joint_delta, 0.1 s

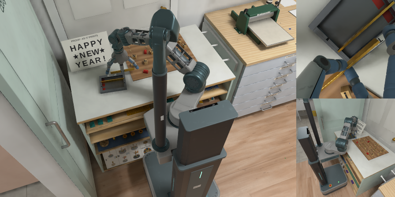R joints 46 -90 44 68 1 68 49, 528 221 74, 1 0 -100, 99 -10 1, 0, tips 0 -9 156, 97 0 155, 0 9 157, -98 0 156. Torso joints 584. Base. Camera -624 350 1206, 60 -15 -78, -30 -95 -5

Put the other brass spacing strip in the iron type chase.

R462478513486492506578501t500518489i500500500m500473480r500500500 B500500500
